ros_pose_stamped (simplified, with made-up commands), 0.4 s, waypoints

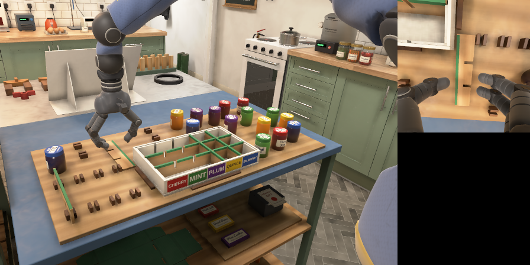R 645 -714 60, 0 0 -100, 84 54 0, 55, tips 0 -40 165, 15 38 166, -15 38 166. Base. Camera 424 172 525, -5 -90 -43, -100 3 5
pose: {position: {x: 0.6455, y: -0.7136, z: 0.0599}, orientation: {x: 0.479, y: 0.878, z: 0.003, w: 0.000}}
gripper: {position: 0.0554}
thumb: {thumb_x: 0.0000, thumb_y: -0.0397, thumb_z: 0.1647}
index: {index_x: 0.0152, index_y: 0.0382, index_z: 0.1661}
middle: {middle_x: -0.0152, middle_y: 0.0380, middle_z: 0.1658}
base: {forward: 0.0000, left: 0.0000, turn_left: 0.000}

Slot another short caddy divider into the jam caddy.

pose: {position: {x: 0.6446, y: -0.7129, z: 0.0155}, orientation: {x: 0.475, y: 0.880, z: 0.004, w: 0.002}}
gripper: {position: 0.0560}
thumb: {thumb_x: 0.0000, thumb_y: -0.0403, thumb_z: 0.1656}
index: {index_x: 0.0152, index_y: 0.0383, index_z: 0.1660}
middle: {middle_x: -0.0152, middle_y: 0.0384, middle_z: 0.1659}
